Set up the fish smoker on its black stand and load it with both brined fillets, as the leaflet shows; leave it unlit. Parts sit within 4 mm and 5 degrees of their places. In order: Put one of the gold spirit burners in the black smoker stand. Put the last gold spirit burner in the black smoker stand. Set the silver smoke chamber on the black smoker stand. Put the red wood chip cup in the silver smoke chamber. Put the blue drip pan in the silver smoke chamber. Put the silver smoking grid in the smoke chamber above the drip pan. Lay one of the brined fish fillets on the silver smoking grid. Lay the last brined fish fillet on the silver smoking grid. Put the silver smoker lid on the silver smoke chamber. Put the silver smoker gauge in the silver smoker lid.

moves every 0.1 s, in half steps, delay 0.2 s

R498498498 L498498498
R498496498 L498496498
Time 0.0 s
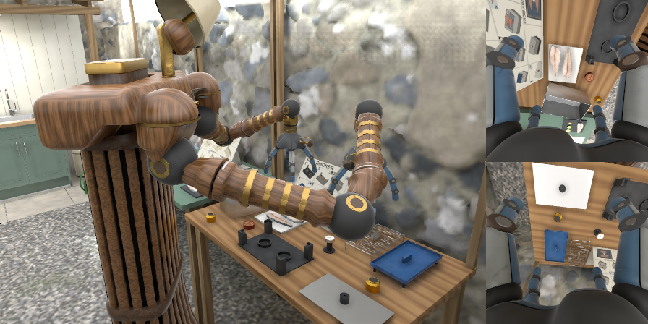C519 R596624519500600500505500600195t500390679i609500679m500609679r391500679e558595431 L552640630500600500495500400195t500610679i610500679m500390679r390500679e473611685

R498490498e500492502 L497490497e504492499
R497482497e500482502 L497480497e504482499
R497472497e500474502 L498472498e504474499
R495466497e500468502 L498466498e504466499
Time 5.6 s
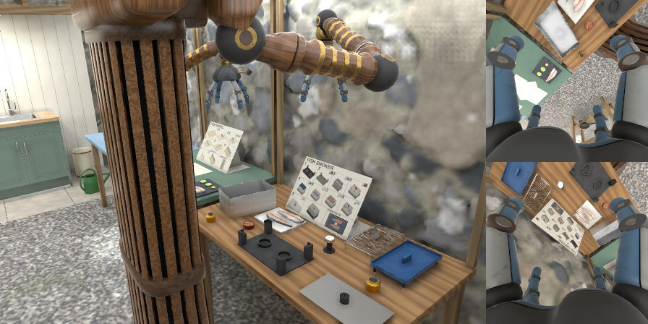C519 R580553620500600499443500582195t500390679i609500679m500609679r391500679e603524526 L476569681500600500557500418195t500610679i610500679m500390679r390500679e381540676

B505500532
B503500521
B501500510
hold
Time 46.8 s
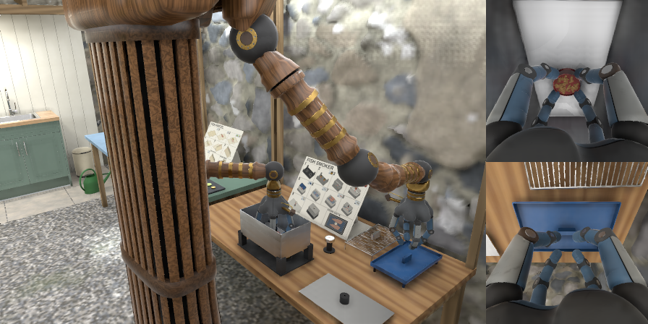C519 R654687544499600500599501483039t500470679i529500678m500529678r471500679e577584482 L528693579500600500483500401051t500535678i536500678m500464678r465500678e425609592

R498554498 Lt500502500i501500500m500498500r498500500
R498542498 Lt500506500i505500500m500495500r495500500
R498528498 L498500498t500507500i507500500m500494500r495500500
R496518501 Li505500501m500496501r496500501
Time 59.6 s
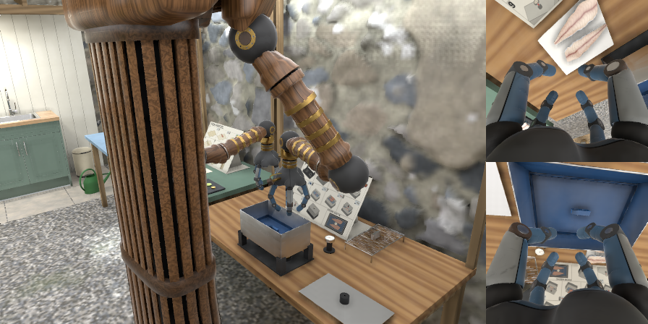C519 R552661580499600500502500600064t500458679i541500679m500542679r459500679e574586479 L527667656500600500569500428066t500543678i543500679m500457679r458500679e447608589

R605510504500478498500
R603516504502478498500
R601522504502478500500
R601524503502478500500
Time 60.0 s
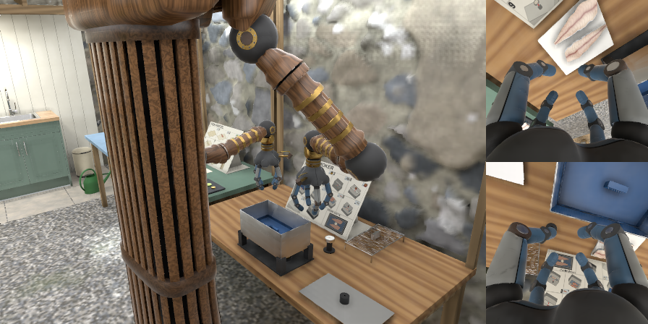C519 R573664581499600500486500599064t500458679i542500679m500542679r459500679e584578479 L528667656500600500569500428066t500543678i543500679m500457679r458500679e447608589

R603524504502478498500
R603526504500478498500
R601526503500478498500
R599524505502478498500
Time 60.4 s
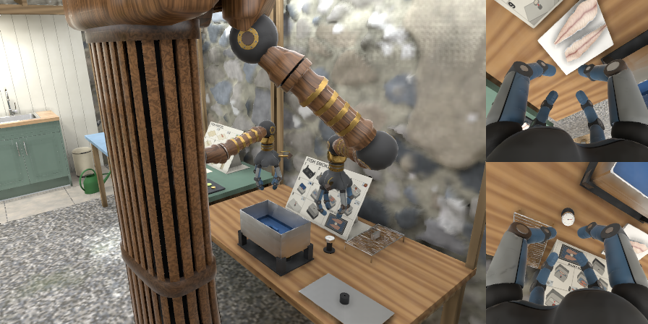C519 R600671582499600499467500594064t500458679i542500679m500542679r459500679e591571483 L528667656500600500569500428066t500543678i543500679m500457679r458500679e447608589

R601524504502478498500
R601526503502478498500e522476542
R597526503502478498500e518478547
R589520503502480498500e513484548
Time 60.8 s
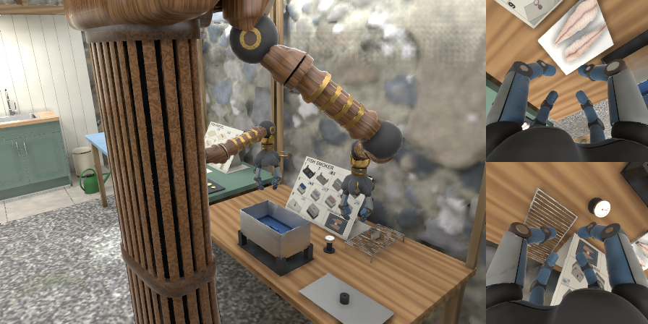C519 R620676583499600499453500588064t500458679i542500679m500542679r459500679e596566490 L528667656500600500569500428066t500543678i543500679m500457679r458500679e447608589

R572518503502484498500e508490545
R549510501501490496500
R529506500499494496500
hold
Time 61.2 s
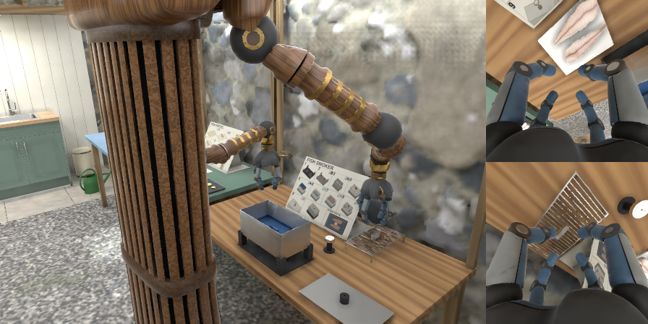C519 R637681584500600500442500582064t500458679i542500679m500542679r459500679e598563499 L528667656500600500569500428066t500543678i543500679m500457679r458500679e447608589

hold
hold
R498498500
R498498500
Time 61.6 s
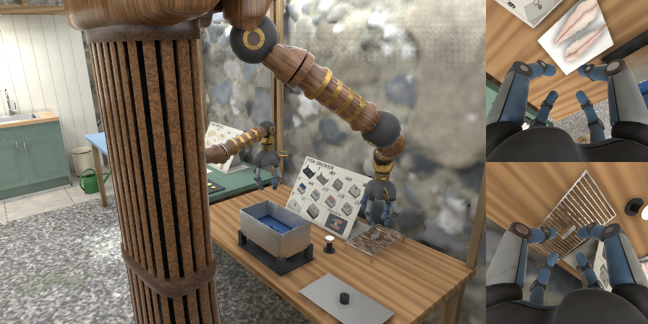C519 R639681584500600500441501581064t500458679i542500679m500542679r459500679e598563500 L528667656500600500569500428066t500543678i543500679m500457679r458500679e447608589

R496500501
R494506499
R494518499
R494534499500498500500
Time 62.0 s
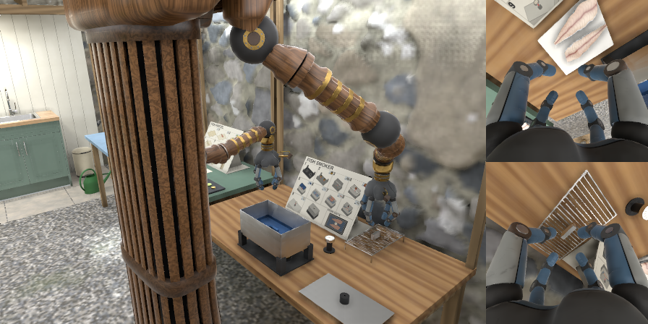C519 R638683584500600500441501581064t500458679i542500679m500542679r459500679e598563500 L528667656500600500569500428066t500543678i543500679m500457679r458500679e447608589

R494544499
R494550499
R496548501
R496538499
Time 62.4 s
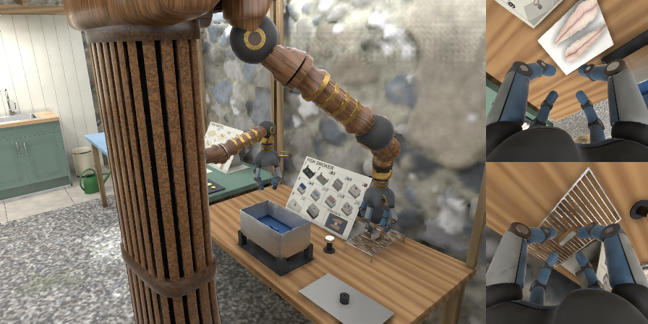C519 R638693584500600499441500580064t500458679i542500679m500542679r459500679e594567506 L528667656500600500569500428066t500543678i543500679m500457679r458500679e447608589

R496526499
R498516500
R498508498
R496502499
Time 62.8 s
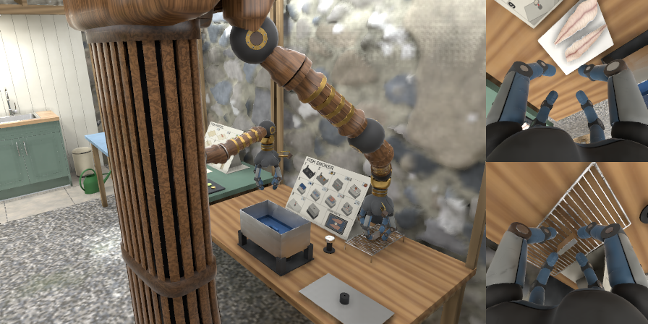C519 R638699584500600500441500581064t500458679i542500679m500542679r459500679e591570511 L528667656500600500569500428066t500543678i543500679m500457679r458500679e447608589

hold
hold
hold
hold
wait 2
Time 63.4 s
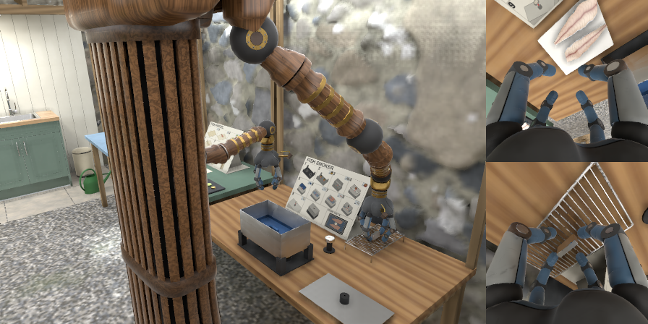C519 R638700584500600500441501580064t500458679i542500679m500542679r459500679e591570511 L528667656500600500569500428066t500543678i543500679m500457679r458500679e447608589

R496494499
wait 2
R498498500m500499500r501500500
Rt500506500i494500500m500493500r507500500
Rt500512500i488500500m500488500r513500500
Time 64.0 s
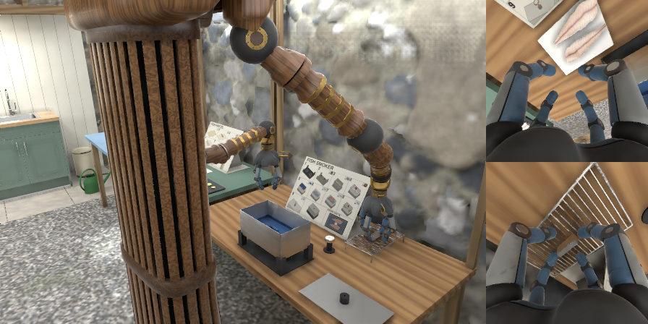C519 R638699584500600500441501580064t500458679i542500679m500542679r459500679e591570511 L528667656500600500569500428066t500543678i543500679m500457679r458500679e447608589

Rt500512500i488500500m500487500r513500500
Rt500512500i488500500m500487500r514500500
Rt500512500i500500499m500487499r502500499
Rt500503498i491500496m500494497r510500495
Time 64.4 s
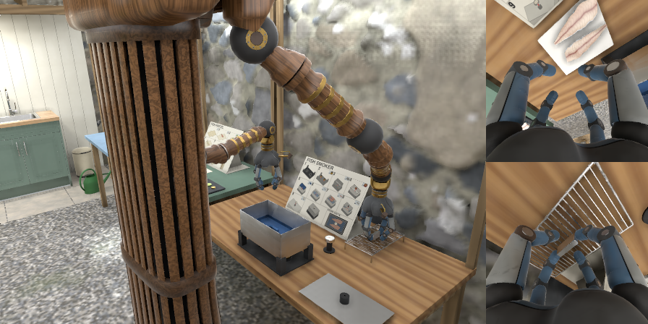C519 R638699584500600500441501580041t500470679i534500680m500531679r468500680e591570511 L528667656500600500569500428066t500543678i543500679m500457679r458500679e447608589

Rt500509493i476500487m500483489r524500486
Rt500517486i461500477m500472478r539500475
Rt500523484i453500469m500467474r546500468
Rt500516489m500477482
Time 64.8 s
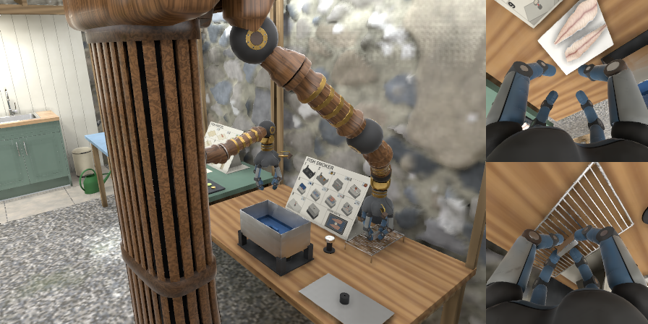C519 R638700584500600500441501580017t500480675i533500679m500516673r470500679e591570511 L528667656500600500569500428066t500543678i543500679m500457679r458500679e447608589

Rt500514490m500479484
hold
hold
Rt500513491r545501468
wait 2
R496484499e508490500
R496468499i454501469e514484489
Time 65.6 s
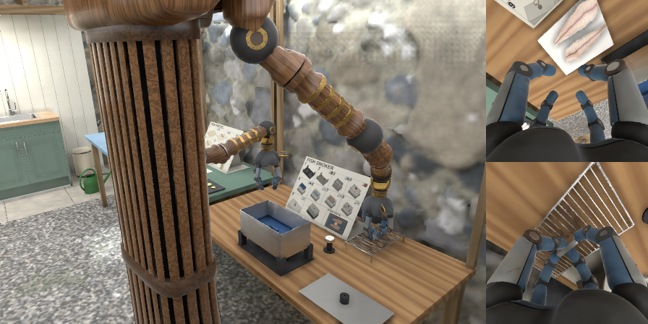C519 R638699584500600499441501580006t500485671i533499679m500510669r470499679e591570511 L528667656500600500569500428066t500543678i543500679m500457679r458500679e447608589

R492446500500506500500m500480485e518482471
R484426500500512500500e523478456
R473408498500516500500e525474447
R465400497500522502500e521474448
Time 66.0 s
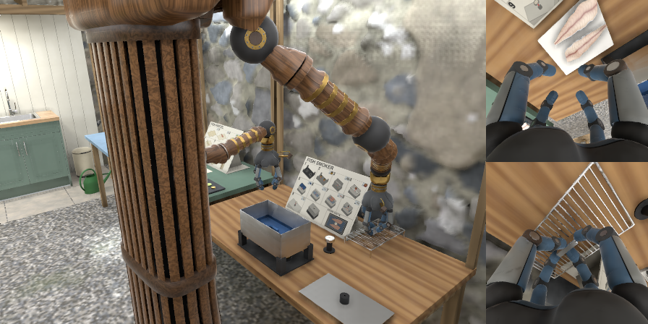C519 R636689584501600500444501583006t500485671i533499679m500510669r470500679e595566503 L528667656500600500569500428066t500543678i543500679m500457679r458500679e447608589

R456400497500528502500e518478453
R451404499498534502500
R440418499498540502500
R430434499498546502500
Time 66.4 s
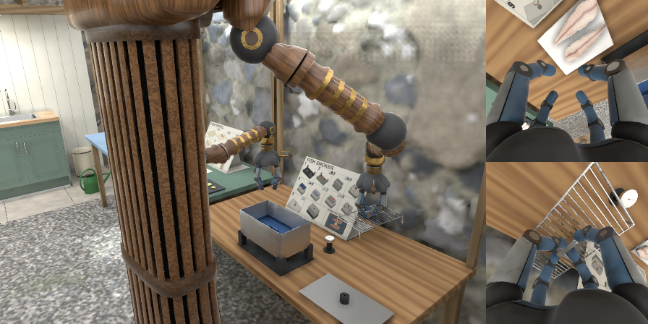C519 R628668584501600500463500593006t500485671i533499679m500510669r470500679e599561489 L528667656500600500569500428066t500543678i543500679m500457679r458500679e447608589

R420452497498554502500
R413466496500560502500e473532481
R411474497500562502500
R409476497498562502500
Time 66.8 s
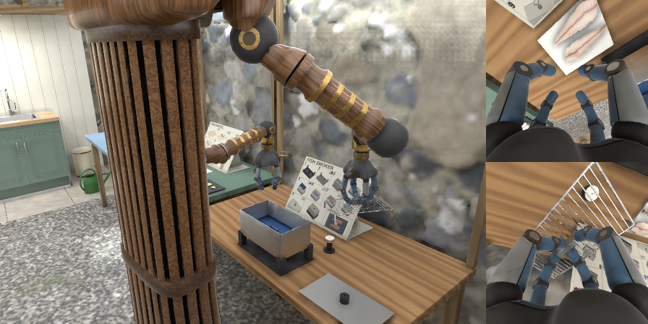C519 R611657583501600500502500600006t500485671i533499679m500510669r470500679e595566481 L528667656500600500569500428066t500543678i543500679m500457679r458500679e447608589

R409478497498562502500
R409480497498560502500
R409484497498560500500
R407486498498558500500e444550504
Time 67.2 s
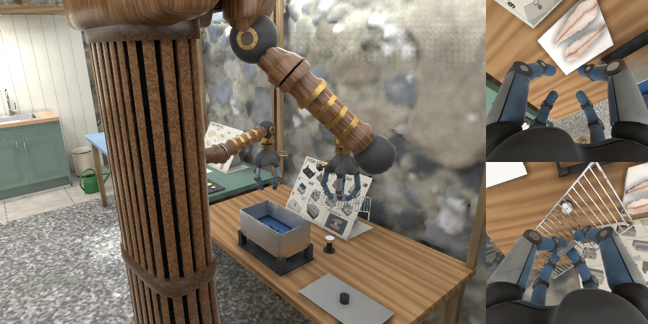C519 R592652582499600500548500588006t500485671i533499679m500510669r470500679e584578478 L528667656500600500569500428066t500543678i543500679m500457679r458500679e447608589

R405488496498550500500e444546504
R401492495498540500500e444544506
R397494496498526502500e450536507
R392496495498514502500
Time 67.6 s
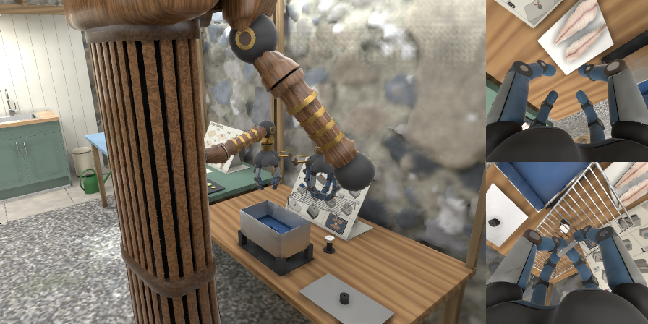C519 R568649581499600500579501561006t500485671i533499679m500510669r470500679e571588477 L527667656500600500569500428066t500543678i543500679m500457679r458500679e447608589

R390496495
R392496495i454502468
R395498496
R401500495
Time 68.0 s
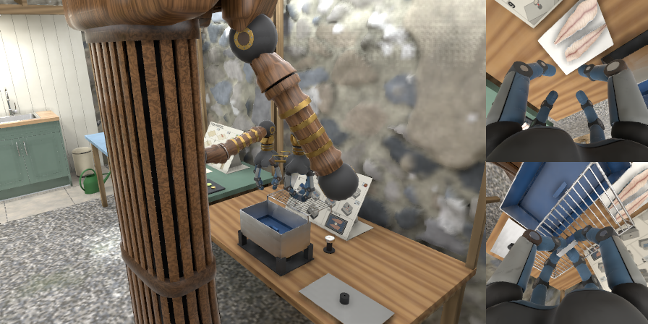C519 R548649580499600500582501557006t500485671i533499679m500510669r470500679e562594478 L527667656500600500569500428066t500543678i543500679m500457679r458500679e447608589

R419504495
R442506496
R467508497i454501469m500480486
R485508499
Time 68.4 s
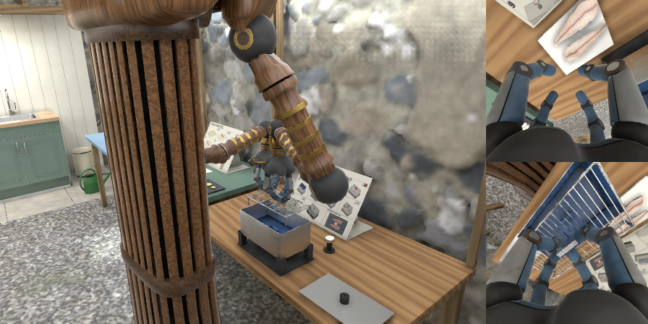C519 R530650579499600499582501558006t500485671i532500678m500511669r470499679e557597480 L527667656500600500569500428066t500543678i543500679m500457679r458500679e447608589

Rr546501468
R498500498500500502500
hold
hold
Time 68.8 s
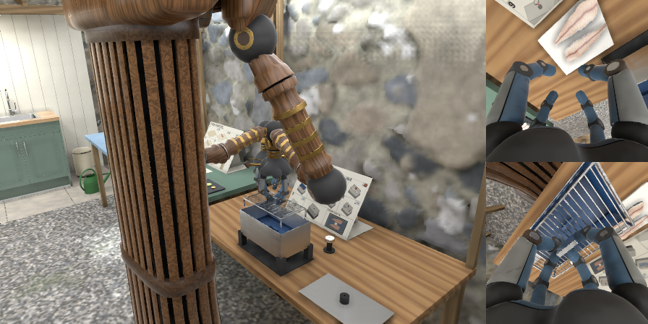C519 R529651579498600499582502558006t500485671i532500678m500510670r470499679e556597481 L528667656500600500569500428066t500543678i543500679m500457679r458500679e447608589

hold
hold
Ri454501468
R500500498t500512492
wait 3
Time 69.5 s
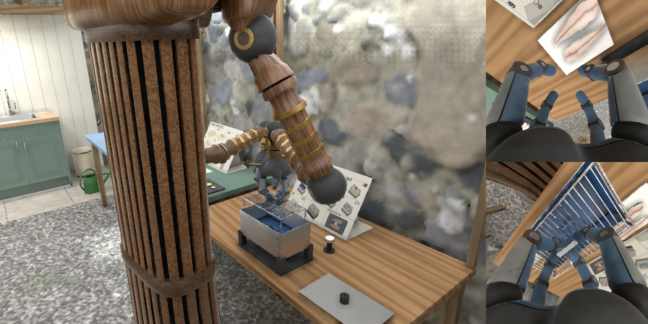C519 R529652579498600499582502558006t500485671i532500678m500510670r470499679e557597480 L527667656500600500569500428066t500543678i543500679m500457679r458500679e447608589

R498502498
R498508498498500500500
R500520500
R500532500498500502500
R500546498m500481486
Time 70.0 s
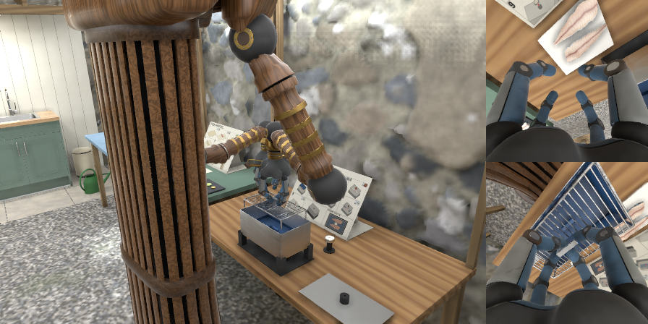C519 R529654579498600498582503558006t500485671i532500678m500510670r470499679e556597480 L527667656500600500569500428066t500543678i543500679m500457679r458500679e447608589

R500558498
R498562498r546502468
R498560498
R498550498
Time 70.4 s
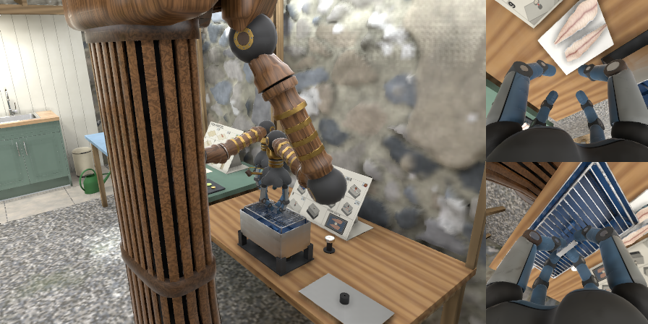C519 R529667579496600497582504558006t500485671i532500678m500510670r470499679e556597480 L527667656500600500569500428066t500543678i543500679m500457679r458500679e447608589

R498538498
R498522500
R498510500
R498502498
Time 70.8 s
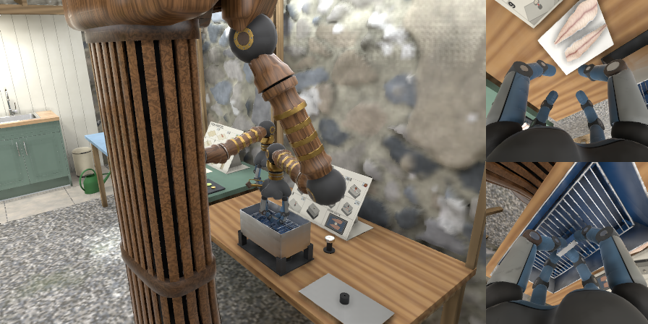C519 R529676579497600498582504558006t500485671i532499678m500510670r470500679e556597480 L527667656500600500569500428066t500543678i543500679m500457679r458500679e447608589

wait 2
R498500498t500509494i463501478m500485490r536501478
Rt500503498i486500494m500495497r514500494
Rt500499500i500500501m500501500r500500501
Rt500499500i501500500m500501500r499500500
Rt500498500i501500500m500502500r499500500
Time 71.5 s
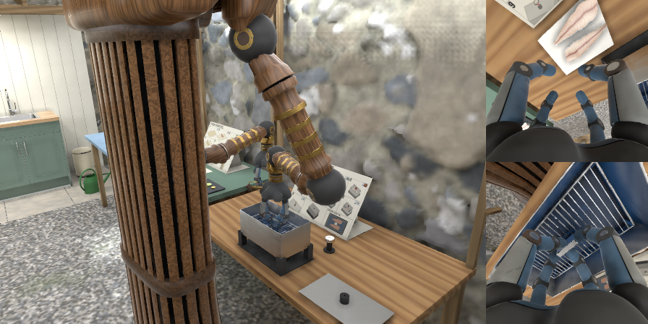C519 R529677579497600498582504558009t500483672i534499679m500512670r469499680e556597480 L527667656500600500569500428066t500543678i543500679m500457679r458500679e447608589

Rt500498500i501500499m500502500r499500499
Rt500492501i505500499m500510502r495500499
Rt500485504i508501499m500520506r492500499
Rt500484506m500521507r493501500
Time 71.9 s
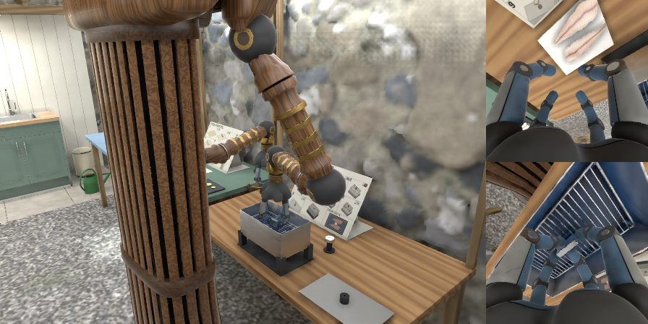C519 R529677579497600498582504558015t500480672i536499679m500515670r467499679e556597480 L527667656500600500569500428066t500543678i543500679m500457679r458500679e447608589

Rt500488505i502501500m500516506r497501500
Rt500493503i498500500m500509503
Rt500496501m500505502
hold
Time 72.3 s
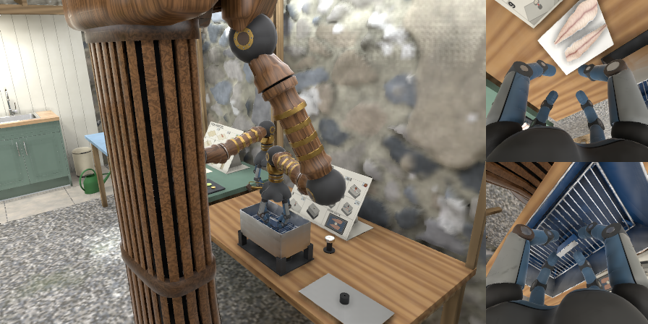C519 R529677579496600498582504558051t500464678i541500678m500535678r461500679e556597480 L527667656500600500569500428066t500543678i543500679m500457679r458500679e447608589

Rm500504501
hold
R500498500m501504501
R500488500m501504501
R500474498m501505501
R503458493m500503501 L502504491
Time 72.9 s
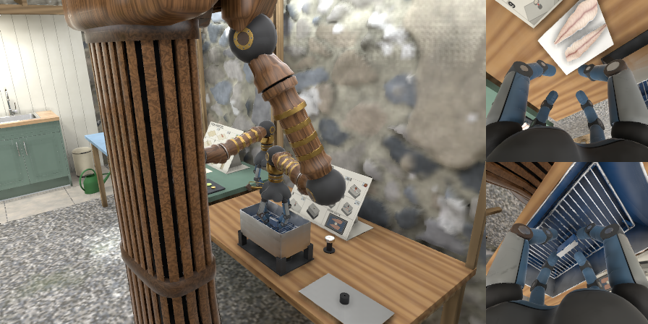C519 R529676579497600498582504558056t500462678i539500678m500537678r461500679e556597480 L527667656500600500569500428066t500543678i543500679m500457679r458500679e447608589

R510446490t500502500i499500500m500497500r502500500 L508514482502500498500
R526442478t500503501i497500501m499495500r504500501e516488478 L519526467503500495500
R544448466m500494499r504500500e523482466 L527538453505500495500
R559464452500500498500t500502500i496500500m500496500e534472452 L531552446505500495500
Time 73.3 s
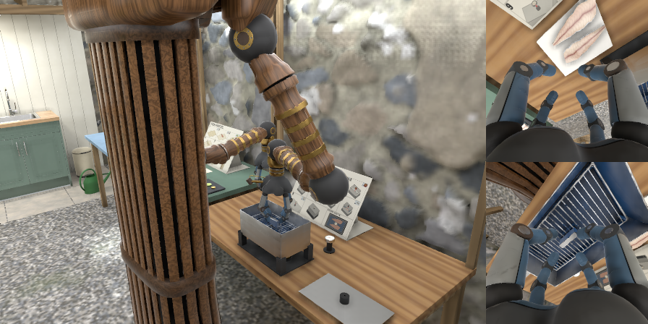C519 R532665577497600498582504558056t500463679i539500678m500538679r462500679e559595476 L530671652502600501569500428066t500543678i543500679m500457679r458500679e445608589

R571478441t500505498i494500498m500493498r507500498e538462439 L532564450505500495500
R574486435t500501500i498500500m500499500r501500500e534458431 L524566462503500495500
R573492433500498500500 L513560477
R569498430t500498501 L504546489
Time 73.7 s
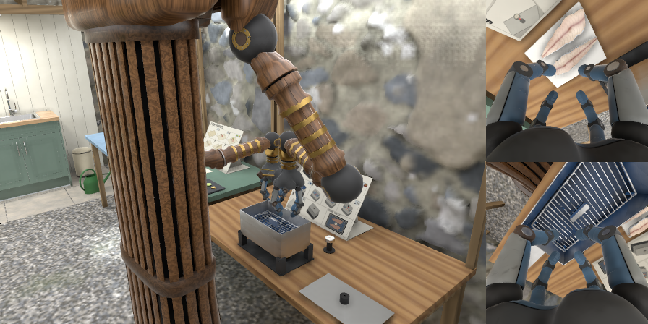C519 R545659566498600499582503558046t500467678i534500678m500533678r467500678e567587463 L536682643504600504569501428066t500543678i543500679m500457679r458500679e443608588

R562502427 L499530496
R557512424500500498500 L496514501502500498500
R553522423
R546532422
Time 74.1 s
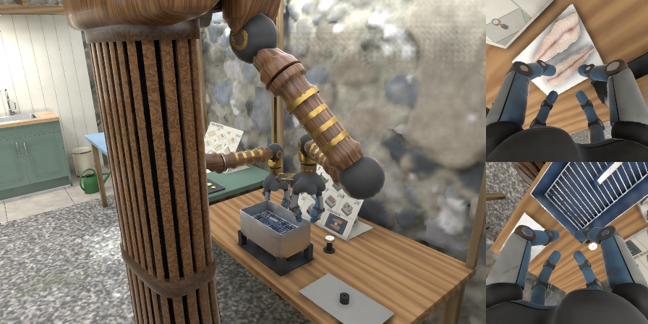C519 R561659551498600499581502559049t500465679i535500679m500534679r466500679e571576446 L538692641504600505569500428066t500543678i543500679m500457679r458500679e443608588

R540538420500500500500
R533542419
R529542418502498498500
R526542414
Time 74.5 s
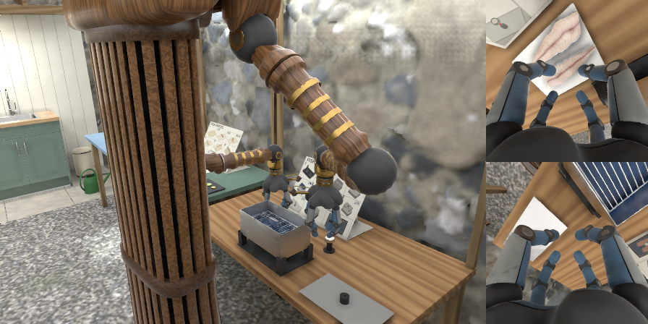C519 R571667533498600499581502559049t500465679i535500679m500534679r466500679e569567432 L538692641505600505569500428066t500543678i543500679m500457679r458500679e443608588

R522542413e498454453
R518540414e512446463
R518540414e503456465
R514538425e489472470
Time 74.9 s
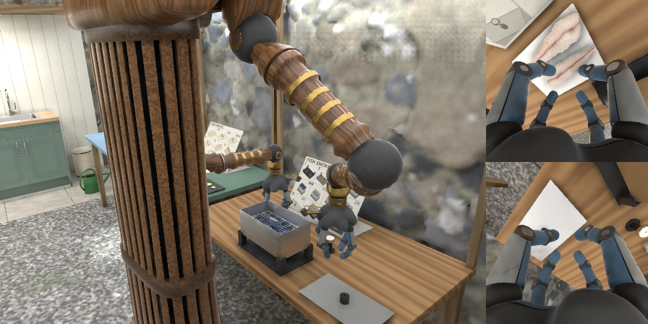C519 R577677514499600500580501560049t500465679i535500679m500534679r466500679e568557421 L538692641505600505569500428066t500543678i543500679m500457679r458500679e443608588

R507534439e487484478
R504524460500500498500
R501516477
R500506492
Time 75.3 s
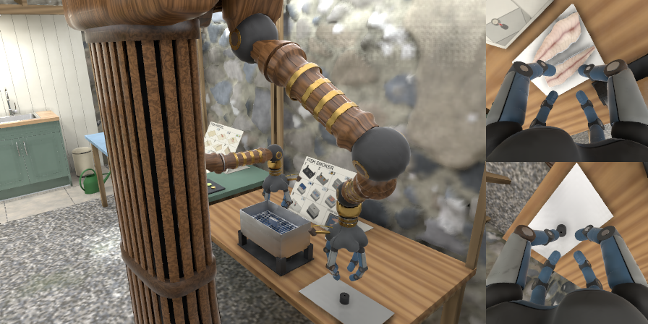C519 R580686498499600500580501559049t500465679i535500679m500534679r466500679e565553416 L538692641505600505569500428066t500543678i543500679m500457679r458500679e443608588

hold
hold
hold
hold
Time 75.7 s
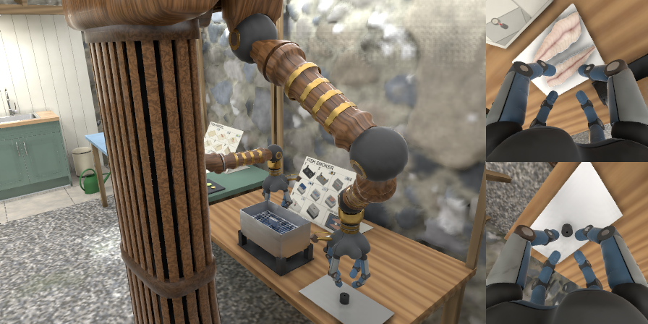C519 R581687497500600500580500559049t500465679i535500679m500534679r466500679e565553416 L538692641505600505569500428066t500543678i543500679m500457679r458500679e443608588

hold
R496498501
hold
R496498501
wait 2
Lt500500501i501500500r499500500
Lt500509504i515500504m500490503r485500504
Lt500526506i544500505m500469506r452500505
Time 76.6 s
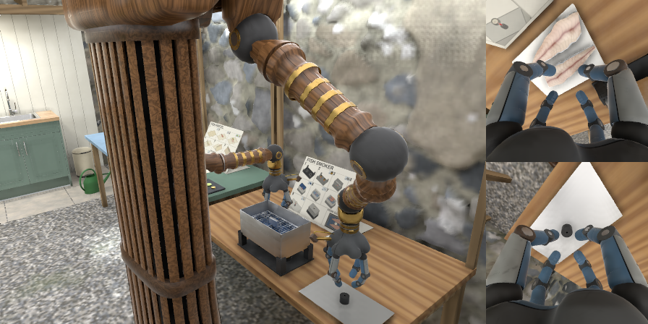C519 R581687497500600500580500559049t500465679i535500679m500534679r466500679e565554416 L538692641505600505569500428066t500543678i543500679m500457679r458500679e443608588

Lt500549504i573500496m500448503r422500493
Lt500554498i578500483m500444497r415500477
Lt500538495i555500480m500460494r440500474
Lt500522495i528500485r469500481
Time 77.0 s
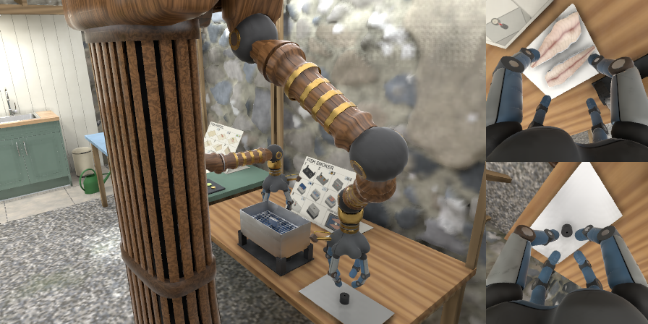C519 R581687497500600500580500559049t500465679i535500679m500534679r466500679e565554416 L538692641505600505569500428158t500589684i609500680m500411684r387500678e443608588

Lt500510497i516500489r487500490
Li512500490r495500496
Li509500492r497500498
L498494500t500491500m500504500
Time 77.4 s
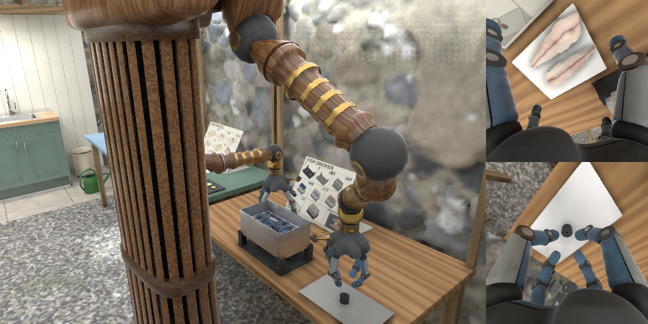C519 R581687497500600500580500559049t500465679i535500679m500534679r466500679e565554416 L538692641505600505569500428195t500611679i642500661m500391679r355500658e443608588

L498484500t500492500m500510500
L496468501t500492500m500504500
L496448499m500504500
L498430500t500498500m500502500
